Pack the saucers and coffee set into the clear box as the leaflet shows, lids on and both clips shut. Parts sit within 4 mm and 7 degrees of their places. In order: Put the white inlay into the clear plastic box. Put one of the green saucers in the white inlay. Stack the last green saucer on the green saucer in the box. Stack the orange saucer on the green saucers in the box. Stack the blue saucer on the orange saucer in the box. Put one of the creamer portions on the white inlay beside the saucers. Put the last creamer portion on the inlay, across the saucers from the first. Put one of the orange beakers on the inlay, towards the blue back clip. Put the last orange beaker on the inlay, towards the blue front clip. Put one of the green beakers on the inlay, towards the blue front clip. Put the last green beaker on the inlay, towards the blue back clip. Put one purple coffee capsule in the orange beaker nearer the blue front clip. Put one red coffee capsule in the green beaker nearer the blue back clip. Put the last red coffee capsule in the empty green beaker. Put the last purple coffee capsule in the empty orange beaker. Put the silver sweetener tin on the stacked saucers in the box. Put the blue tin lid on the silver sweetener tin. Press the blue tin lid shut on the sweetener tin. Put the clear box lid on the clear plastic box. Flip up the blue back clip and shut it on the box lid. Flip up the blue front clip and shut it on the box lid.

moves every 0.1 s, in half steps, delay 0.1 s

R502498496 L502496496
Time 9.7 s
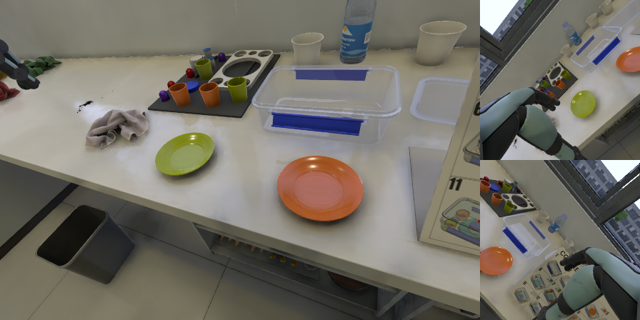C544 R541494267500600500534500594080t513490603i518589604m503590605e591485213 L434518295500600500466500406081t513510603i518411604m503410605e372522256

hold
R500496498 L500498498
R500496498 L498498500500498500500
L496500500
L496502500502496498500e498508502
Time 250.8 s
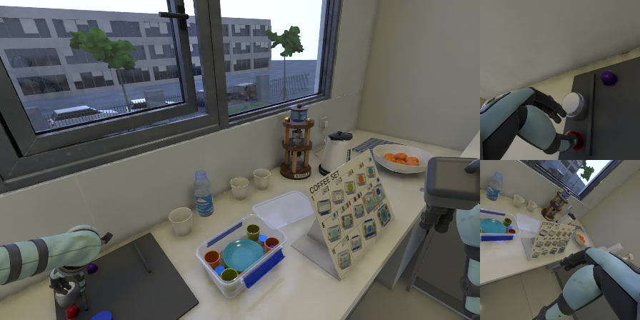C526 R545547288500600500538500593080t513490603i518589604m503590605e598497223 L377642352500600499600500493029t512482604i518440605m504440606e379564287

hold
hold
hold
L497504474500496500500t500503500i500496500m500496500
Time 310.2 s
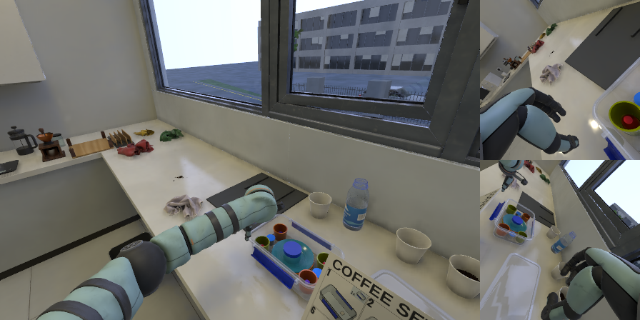C526 R606591306498600506488494599017t514518591i514559591m505537562e628569212 L494629385500600502565502424034t513484605i518437606m503438605e449586320

R514602495504482500500t500499500i500499500m499500500
R514602497504482500500t501501500m500500501e485572489
R514602497504484500500t501503500e482574493
R514602495504484500500t500507498i501493498m500500499
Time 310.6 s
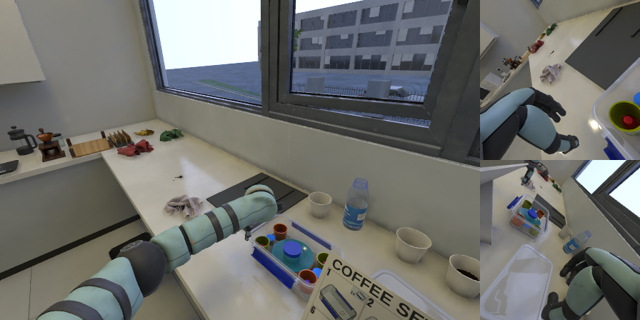C526 R610615306497600509475491596017t514518591i514559591m505536563e625584208 L494629385500600502565502424034t513484605i518437606m503438605e449586320

R512602495504482500500t501513495i503487494m500500497
R512600497504482500500t500501500i500502500m500501500
R514600497504482500500i499506502m500500501
R514596495504484500500
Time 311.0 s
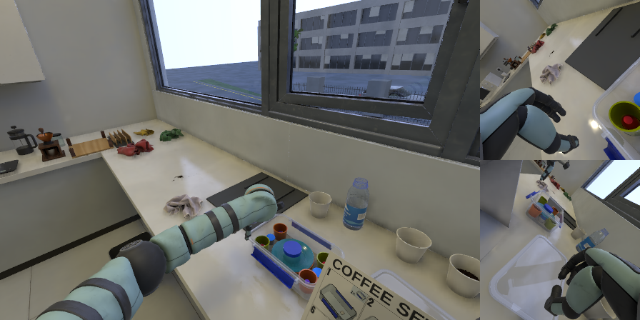C526 R614638306494599511462488592010t514523589i515556590m505537562e620597208 L494629385500600502565502424034t513484605i518437606m503438605e449586320

R510578496504486498500t500497501
R506556498504490498500
R502528498
Rt500499500
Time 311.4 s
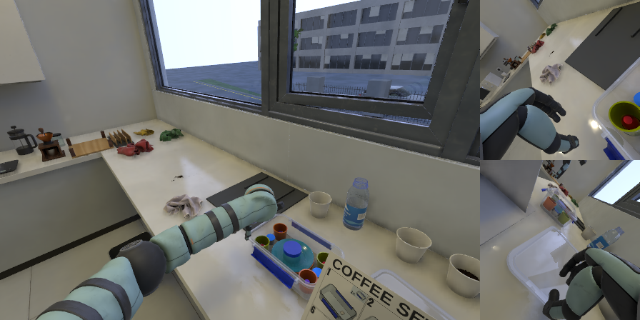C526 R615652305493599513456485588014t514521590i514558591m505537562e616604209 L494629385500600502565502424034t513484605i518437606m503438605e449586320

hold
hold
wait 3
R500494500
hold
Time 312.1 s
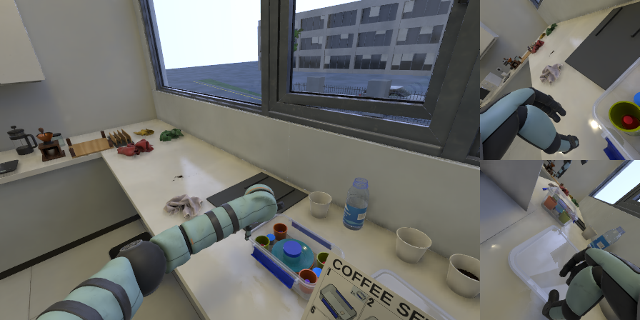C526 R616651306494599513456486588015t514520590i514558591m505537562e616603210 L494629385500600502565502424034t513484605i518437606m503438605e449586320

hold
R498496498
hold
R498506498
R500524500
R500534500500498500500
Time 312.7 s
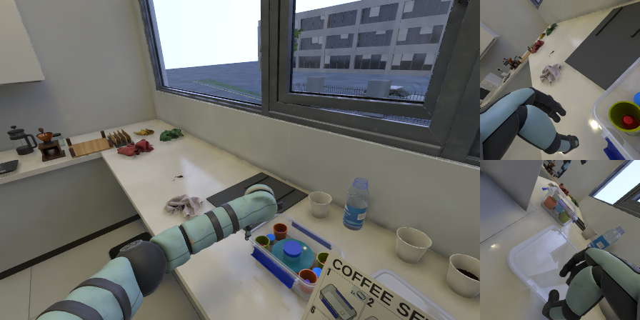C526 R616653306494599513456486589015t514520590i514558591m505537562e615605210 L494629385500600502565502424034t513484605i518437606m503438605e449586320

R500532500
R500528500
R500524498
R498514498
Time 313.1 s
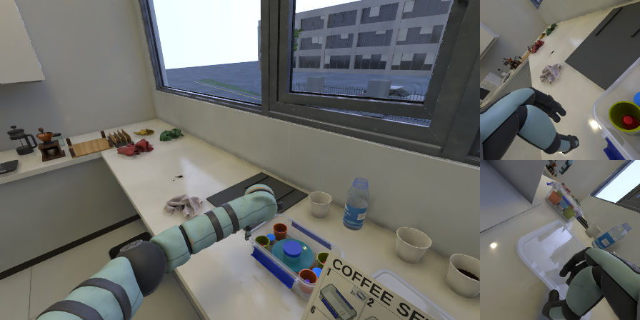C526 R616661306493599513455486588015t514520590i514558591m505537562e612608212 L494629385500600502565502424034t513484605i518437606m503438605e449586320

R498504498
hold
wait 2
Rt500502500i500498500
Rt500504500i500496500
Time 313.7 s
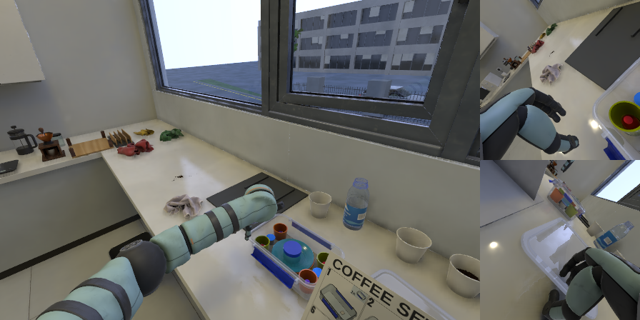C526 R616662306494599513455486588014t514520590i514558591m505537562e612608212 L494629385500600502565502424034t513484605i518437606m503438605e449586320

Ri500496500
Rt501504500i501496500
Ri501495500
hold
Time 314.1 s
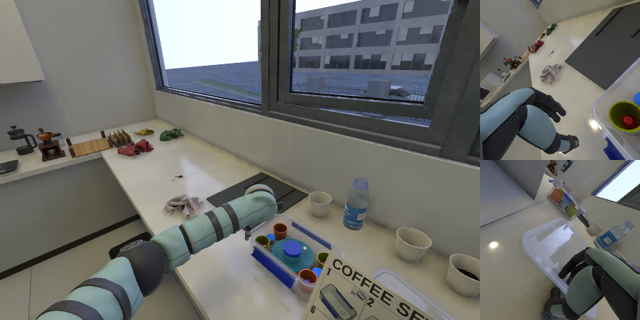C526 R616662306494599513455486588007t515525590i515553591m505536562e612608212 L494629385500600502565502424034t513484605i518437606m503438605e449586320

Rt500502500i500495500
Rt500502500i500495500
Rt500502500
Rt500499500i500499500
Rt500504498i501495497m500500499
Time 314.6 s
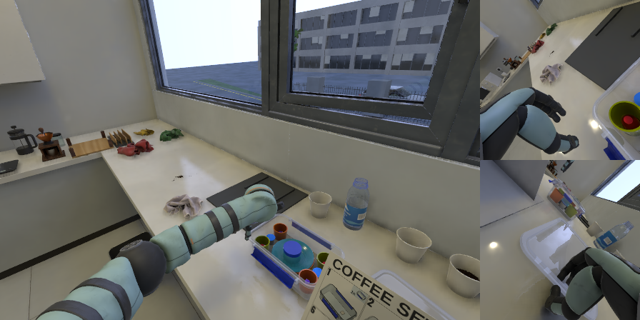C526 R616662306494599513455486588003t515526590i515548591m505536562e612608212 L494629385500600502565502424034t513484605i518437606m503438605e449586320

Rt501510495i502490494m500500497
R498494500t502514493i503487492
R496476502m500500497
R496458504t502515493i503486492m500500497
R496448504498502500500
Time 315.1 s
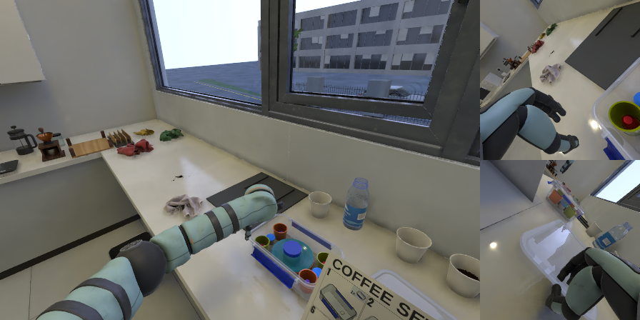C526 R616658306494599513455486588001t515528589i515548592m505537558e613606212 L494629385500600502565502424034t513484605i518437606m503438605e449586320

R496444506i503486491m500500497
R494442508t501513494i503485490
R493440512
R489432519m500500498
